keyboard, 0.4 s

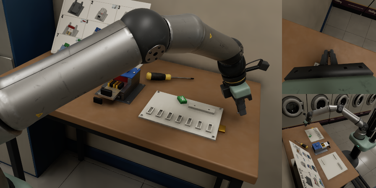R 366 471 709, 43 90 3, 6 0 -100, 8. Camera 513, 4 52 85, 100 -7 0

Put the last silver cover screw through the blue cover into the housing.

> a41 r12 s61 x8
